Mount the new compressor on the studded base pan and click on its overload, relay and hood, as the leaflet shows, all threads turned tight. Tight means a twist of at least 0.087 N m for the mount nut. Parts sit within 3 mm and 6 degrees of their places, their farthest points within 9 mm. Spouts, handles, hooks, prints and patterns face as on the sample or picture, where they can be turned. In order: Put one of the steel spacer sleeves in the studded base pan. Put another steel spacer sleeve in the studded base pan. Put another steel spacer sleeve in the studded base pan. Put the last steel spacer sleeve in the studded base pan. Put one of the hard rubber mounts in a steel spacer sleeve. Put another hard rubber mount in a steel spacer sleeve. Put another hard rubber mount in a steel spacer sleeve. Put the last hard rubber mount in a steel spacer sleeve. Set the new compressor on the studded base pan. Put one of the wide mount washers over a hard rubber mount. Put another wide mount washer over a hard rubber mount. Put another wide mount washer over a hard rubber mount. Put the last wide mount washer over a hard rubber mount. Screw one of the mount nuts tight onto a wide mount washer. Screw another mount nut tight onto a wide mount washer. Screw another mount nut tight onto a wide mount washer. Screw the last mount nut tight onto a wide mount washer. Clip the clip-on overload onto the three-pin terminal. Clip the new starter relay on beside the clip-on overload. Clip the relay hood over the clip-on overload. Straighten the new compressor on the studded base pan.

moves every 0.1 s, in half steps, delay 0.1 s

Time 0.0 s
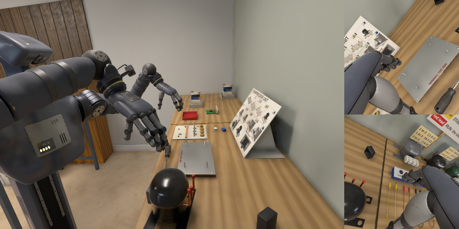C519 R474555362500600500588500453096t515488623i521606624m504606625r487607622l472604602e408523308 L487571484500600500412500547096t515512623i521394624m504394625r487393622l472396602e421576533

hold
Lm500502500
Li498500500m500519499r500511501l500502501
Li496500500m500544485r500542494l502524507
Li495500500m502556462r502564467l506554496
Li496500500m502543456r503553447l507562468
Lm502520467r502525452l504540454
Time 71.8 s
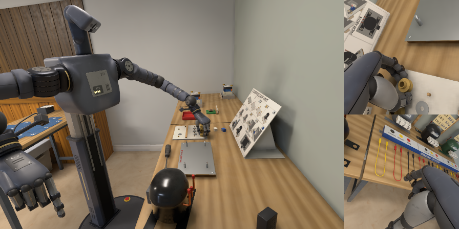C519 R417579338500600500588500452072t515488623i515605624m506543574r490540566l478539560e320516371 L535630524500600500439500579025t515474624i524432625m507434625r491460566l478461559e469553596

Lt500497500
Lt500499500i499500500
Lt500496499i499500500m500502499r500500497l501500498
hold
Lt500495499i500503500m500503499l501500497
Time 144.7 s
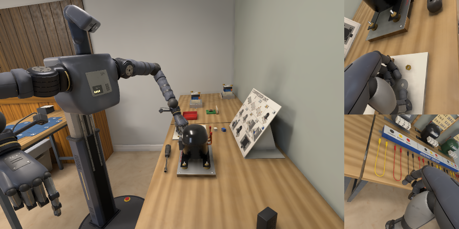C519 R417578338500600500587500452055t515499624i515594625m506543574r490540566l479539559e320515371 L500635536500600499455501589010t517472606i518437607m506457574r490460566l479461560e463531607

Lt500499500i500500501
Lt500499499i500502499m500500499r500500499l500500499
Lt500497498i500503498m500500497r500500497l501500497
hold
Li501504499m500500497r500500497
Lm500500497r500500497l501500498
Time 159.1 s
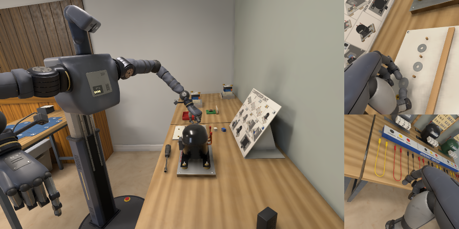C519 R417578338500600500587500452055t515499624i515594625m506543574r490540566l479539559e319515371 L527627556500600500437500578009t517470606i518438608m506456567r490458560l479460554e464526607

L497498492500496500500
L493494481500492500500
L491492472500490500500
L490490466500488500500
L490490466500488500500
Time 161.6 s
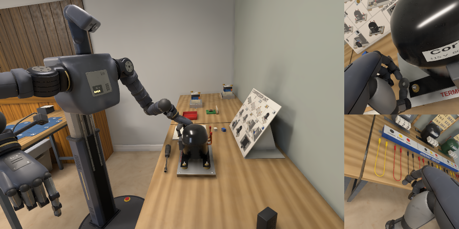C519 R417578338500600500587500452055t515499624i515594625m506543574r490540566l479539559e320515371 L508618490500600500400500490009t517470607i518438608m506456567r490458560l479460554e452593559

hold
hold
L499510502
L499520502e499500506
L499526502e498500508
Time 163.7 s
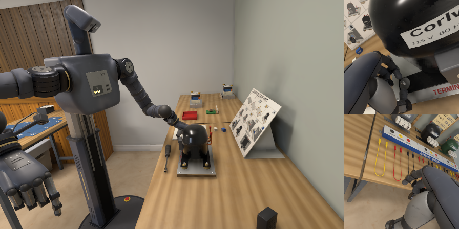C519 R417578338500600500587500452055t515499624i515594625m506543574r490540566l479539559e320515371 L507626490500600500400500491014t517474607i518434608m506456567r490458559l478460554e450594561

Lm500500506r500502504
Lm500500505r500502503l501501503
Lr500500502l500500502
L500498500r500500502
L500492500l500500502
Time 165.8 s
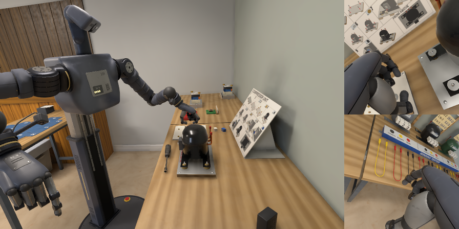C519 R417578338500600500587500452055t515499624i515594625m506543574r490540566l479539559e320515371 L517603512500600500401500512017t517476607i517430608m506457574r490460566l479461559e457577584

L534438583502528501500
L536440583500528500500
L536442583500528500500
L536444583500526500500
L536446582498522499500
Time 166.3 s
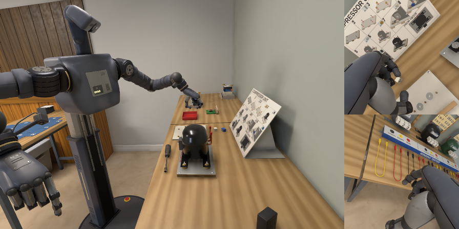C519 R417578338500600500588500452055t515499624i515594625m506543574r490540566l479539559e320515371 L526587534500600501407500537017t517476607i517430608m506457574r490460566l479461559e453557603

L534454574498518499500
L527464559500514500500
L518476542502510501500
L511484528502508501500
L507492514500504500500
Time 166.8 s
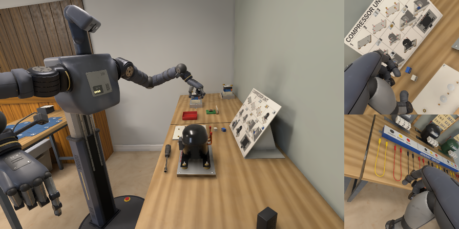C519 R417578338500600500587500452055t515499624i515594625m506543574r490540566l479539559e319515371 L532579548500600500412500548017t517476607i517430608m506457574r490460566l479461559e450554606

hold
hold
hold
B500500503
B500500511
B500500524
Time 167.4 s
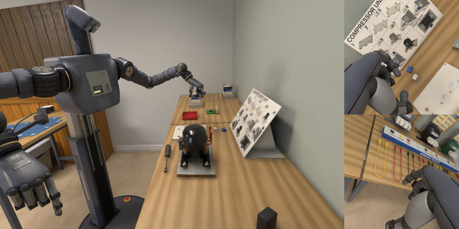C519 R418578338500600500588500453055t515499624i515594625m506543574r490540566l479539559e321515370 L532578550500600500412500547017t517476607i517430608m506457574r490460566l479461559e449554606

R502500501 L499500502 B500500536
R504498502 B500500547
B500500557
R504500502 L499502502 B500500565
L498500504 B500500571
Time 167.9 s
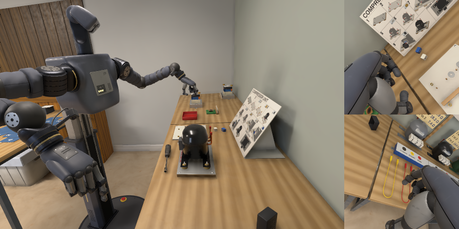C519 R447578348500600500595500469055t515499624i515594625m506543574r490540566l479539559e345515361 L519578576500600500405500531017t517476607i517430608m506457574r490460566l479461559e428555617

B500500576
B500500579
R499498502500498500500 B500500580
B500500579
B500500576
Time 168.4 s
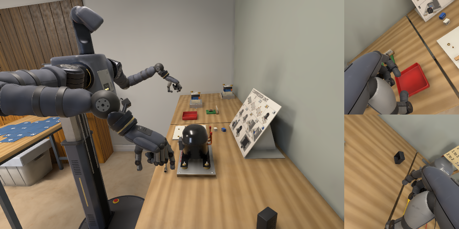C519 R486578373500600500600500498055t515499624i515594625m506543574r490540566l479539559e384515357 L490578613500600500400500502017t517476607i517430608m506457574r490460566l479461559e391555625

B500500570
B500500563
B500500554
R499500497 L501500498 B500500545
B500500534
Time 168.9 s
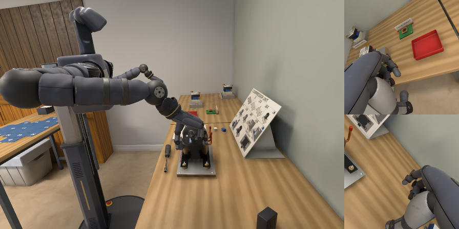C519 R510578399500600500598500520055t515499624i515594625m506543574r490540566l479539559e415515361 L461578634500600500402500480017t517476607i517430608m506457574r490460566l479461559e362555624

B500500522
R499502497500502500500 L503498499 B500500509
R497502496 L504498497
hold
hold
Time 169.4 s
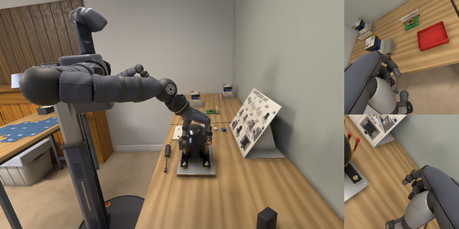C519 R514578404500600500597500524055t515499624i515594625m506543574r490540566l479539559e420515362 L456578637500600500403500476017t517476607i517430608m506457574r490460566l479461559e357554624

hold
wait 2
Rt500497500i500503500
Rt500493500i500507500
Rt500490499i500510499
Rt500491499i500508499
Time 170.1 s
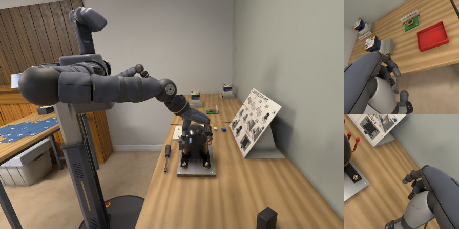C519 R513578404500600500597500523065t515493624i515602625m506543574r490540566l479539559e420515362 L456578637500600500403500476017t517476607i517430608m506457574r490460566l479461559e357554624

hold
hold
hold
hold
R490496502t500511502i500493501
R478492505500498500500t500515502i500488501
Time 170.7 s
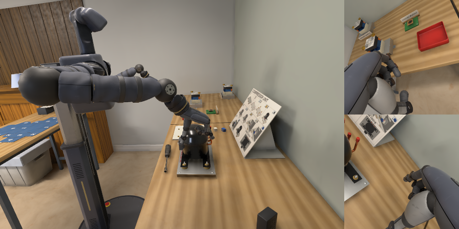C519 R513578404500600500597500523071t515487623i515604624m506543574r490540566l479539559e419515362 L456578637500600500403500476017t517476607i517430608m506457574r490460566l479461559e357554624

R460486514500496500500t500514501i500488500
R446484530500494500500
R448490557500494500500i500492489
R460500583500492500500t500501499i500488482
R479512599500488500500t500499497i501489484
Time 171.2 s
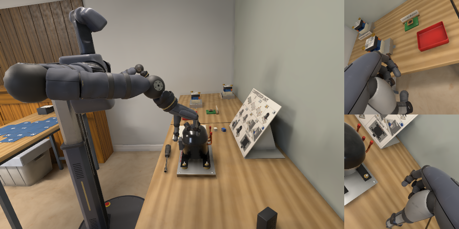C519 R502576413500600500596500528045t515504626i515585621m506543574r490540566l479539559e414512362 L456578637500600500403500476017t517476607i517430608m506457574r490460566l479461559e357554624

R497522605500486500500t500504494i501491491
R506528607501490503500t501510487i501497498
R509530606501492503500t501511484i501495500
R509528606500494500500t501510487
R510528604500494500500t501509493i500497500
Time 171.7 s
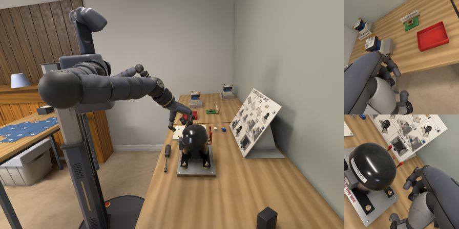C519 R501582441499600500593500537029t516515611i517573608m506543574r490540566l479539559e437522366 L456578637500600500403500476017t517476607i517430608m506457574r490460566l479461559e357554624

R510528604500494500500t500505501i501493498m500500499r500500499l500500499e606542548
R512528605500492500500t500502499i500500499m500500501r500500501l500500501e603542558
R512526605501492498500t500505498i501495498m500500499r500500499l500500499
R509528606501494498500t500502498i499503501m500500501r500500501l500500501
R507526605500494500500
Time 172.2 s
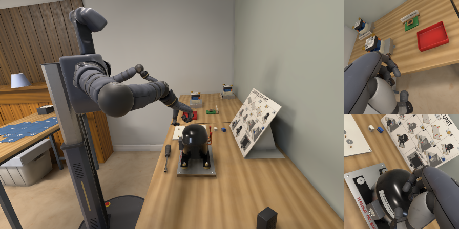C519 R504589469500600500591500542018t516523607i517568606m506543574r490540566l479539559e463534382 L456578637500600500403500476017t517476607i517430608m506457574r490460566l479461559e357554624

R507526605500494500500
R510528604501494498500e566536589
R510528604500494500500
R510528604500494500500
R510528604501494498500
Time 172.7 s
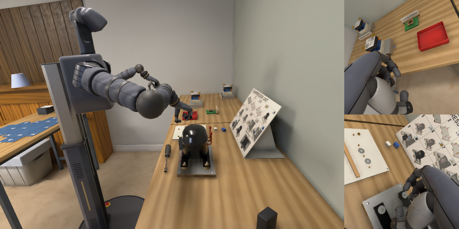C519 R506597497499600500588501547020t516523607i517571608m506543574r490540566l478539560e480544407 L456578637500600500403500476017t517476607i517430608m506457574r490460566l479461559e357554624

R510528604501494498500
R508526604500492500500e529522598
R508526604500490500500e522516597
R513528604501490498500e514516595
R520538598501490498500e507518592
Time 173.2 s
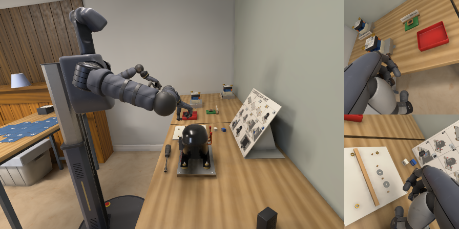C519 R509604525500600499585501553020t516523607i517571608m506543574r490540566l478539560e487550433 L456578637500600500403500476017t517476607i517430608m506457574r490460566l479461559e357554624

R528548589501490498500e499520586
R542562569502492501500e492522572
R553570547502494501500e488524558
R554568521501496498500e488522539
R547558505501496498500e490518526
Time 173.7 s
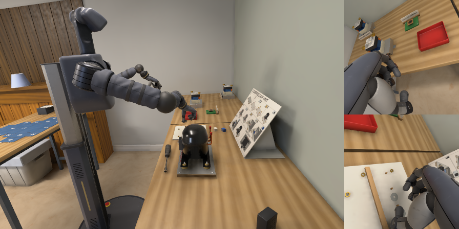C519 R519619544499600499580501560020t516523607i517571608m506543574r490540566l478539560e485556452 L456578637500600500403500476017t517476607i517430608m506457574r490460566l479461559e357554624

R536542495e492512512
R523526493503498499500
R511512496
hold
hold
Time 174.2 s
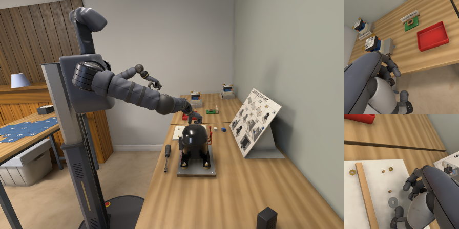C519 R525627544500600500579500561020t516523607i517571608m506543574r490540566l478539560e484557454 L456578637500600500403500476017t517476607i517430608m506457574r490460566l479461559e357554624

hold
R501510498
R502522496
R502530496
R501532498
R498532499
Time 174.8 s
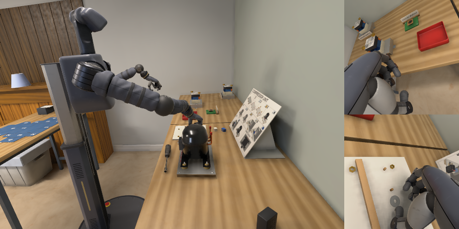C519 R526632543500600500579500561020t516523607i517571608m506543574r490540566l478539560e482560455 L456578637500600500403500476017t517476607i517430608m506457574r490460566l479461559e357554624

R498524499
R500514500
hold
Ri500501501
hold
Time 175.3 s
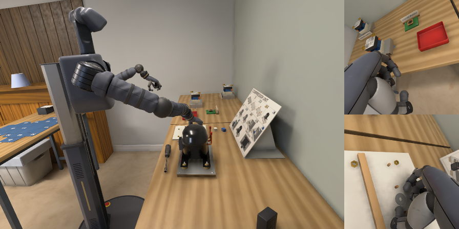C519 R526635543500600501579500561019t516523606i517571607m506543574r490540566l478539560e481562456 L456578637500600500403500476017t517476607i517430608m506457574r490460566l479461559e357554624

Rt501504500i500497501
Rt501505500i500496501
hold
Ri501496500
R497506496i500496500
Rt500502500i500496500
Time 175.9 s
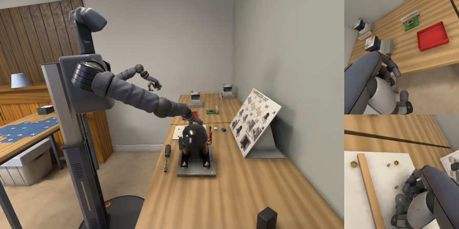C519 R526635543500600501579500561012t517528606i518566607m506543574r490540566l478539560e481562456 L456578637500600500403500476017t517476607i517430608m506457574r490460566l479461559e357554624

Rt500502501i500496501
Rt500503501i500496501
Ri501496501
Ri500498500
Rt501501499m500500499r500500499l501500499
Rt501503498i501497498m500500497r500500497l501500497
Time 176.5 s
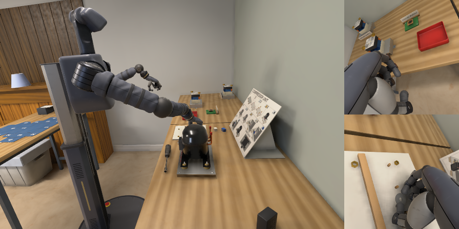C519 R526635543500600501579499561009t517529607i518562608m506543574r490540566l478539560e481562456 L456578637500600500403500476017t517476607i517430608m506457574r490460566l479461559e357554624

Ri501497498
Rt501504498i501495498m500500497r500500497
Ri500495499m500500497r500500497l501500497
hold
Rt500503499m500500497r500500497
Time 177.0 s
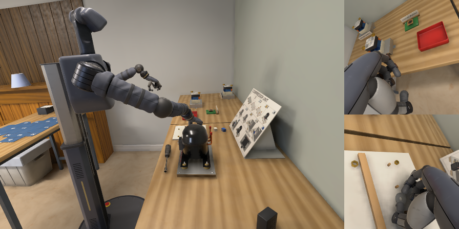C519 R525635543500600501579499561008t518530606i518563607m506544570r490540562l479539555e481562455 L456578637500600500403500476017t517476607i517430608m506457574r490460566l479461559e357554624

Rm500500497r500500497l500501498
hold
Rm500500497r500501498
R501506498
R501500498m500501498l500501499
R501494498
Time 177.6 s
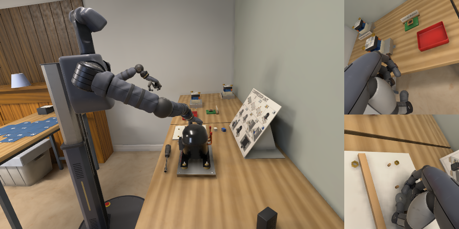C519 R525635543500600501579500561008t518530607i518563608m506544565r490540559l479540553e481561455 L456578637500600500403500476017t517476607i517430608m506457574r490460566l479461559e357554624

R501488498r500501499
R501482498
R500474500
R500470500
R500472500e512482494
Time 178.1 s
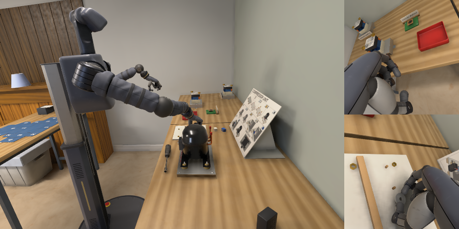C519 R526631543500600500579500561009t518530607i518563608m506545564r490541558l479541552e483559454 L456578637500600500403500476017t517476607i517430608m506457574r490460566l479461559e357554624

R500478500
R500488500
hold
hold
R507494495
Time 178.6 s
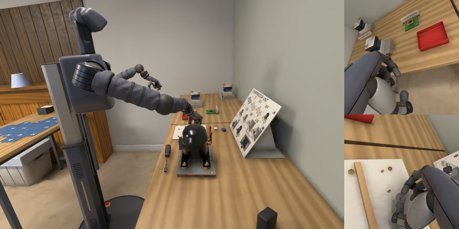C519 R526627543500600500579500561009t518530607i518563608m506545564r490541558l479541552e484557453 L456578637500600500403500476017t517476607i517430608m506457574r490460566l479461559e357554624

R519488487
R537476478
R550468469
R565458458
R574452447500502500500
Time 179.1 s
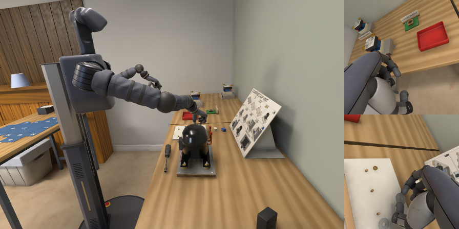C519 R536620537500600500579500561009t518530607i518563608m506545564r490541558l479541552e486553449 L456578637500600500403500476017t517476607i517430608m506457574r490460566l479461559e357554624

R573452435
R566458423e513466455
R552468410500502500500
R538476398t498503498i501495497r499501499
R520486392500504500500
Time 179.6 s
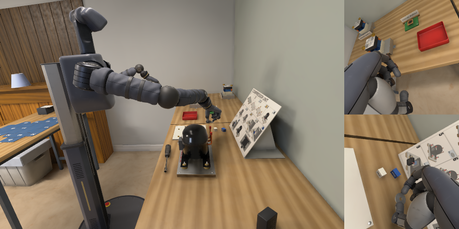C519 R552610515500600500580500560009t518530607i518563608m506545564r490542558l479541552e489546435 L456578637500600500403500476017t517476607i517430608m506457574r490460566l479461559e357554624

R511494390500504500500
R502500388500504500500e482486412
R502500388e477486414
R500500389500502500500e471488417
R500500389499504502500
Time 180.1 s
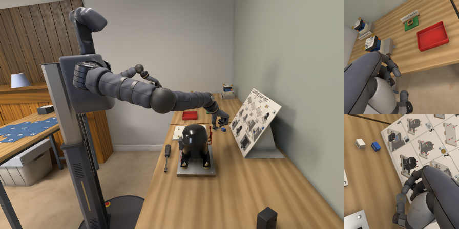C519 R554610486500600500582499557009t516530607i518563608m506545564r490542557l478541552e483543412 L456578637500600500403500476017t517476607i517430608m506457574r490460566l479461559e357555624

R501498387
R500500389500502500500
R494504388500504500500
R486506391
R470510397499504502500e451484436
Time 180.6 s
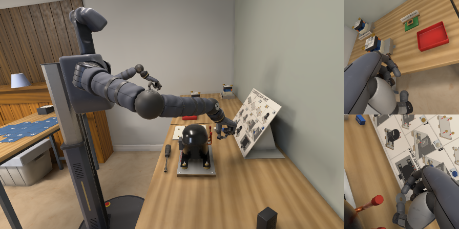C519 R553610456500600500584500555009t516530607i518563608m506545564r490542557l478541552e473540394 L456578637500600500403500476017t517476607i517430608m506457574r490460566l479461559e357554624

R449516407e443478433
R428522423500502500500
R418526441
R420524459
R431520474
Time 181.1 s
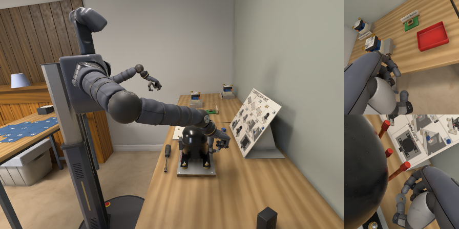C519 R535616437501600500585500553009t516530607i518563608m506545564r490542557l478541552e457536378 L456578637500600500403500476017t517476607i517430608m506457574r490460566l479461559e357555624

R450516485
R468510489
R485504495
hold
hold
